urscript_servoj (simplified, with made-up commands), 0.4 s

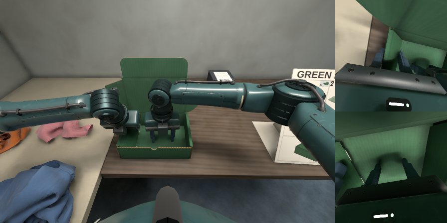R joints 84 11 -94 89 84 -85 73, 438 18 15, 1 0 -100, 8 -100 0, 59. L joints 80 45 -90 120 56 -80 78, 464 142 45, 43 -3 -90, -1 -100 3, 38. Torso joints 310. Base. Head 0 42. Camera 111 0 445, 75 0 -67, 0 -100 0
right: servoj([1.4643, 0.1970, -1.6383, 1.5490, 1.4597, -1.4787, 1.2800])
right: rq_move(117)
left: servoj([1.3993, 0.7797, -1.5625, 2.0943, 0.9787, -1.4023, 1.3616])
left: rq_move(166)
set_torso([0.310])
set_base([0.000, 0.000, 0.0000])
set_head([-0.0001, 0.7326])

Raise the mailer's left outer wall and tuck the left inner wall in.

right: servoj([1.4482, 0.1919, -1.6516, 1.5398, 1.4483, -1.4625, 1.2755])
left: servoj([1.3446, 0.8197, -1.6245, 2.1847, 0.7154, -1.3962, 1.4697])
left: rq_move(211)
set_torso([0.309])
set_base([0.000, 0.000, -0.0003])
set_head([0.0022, 0.7313])
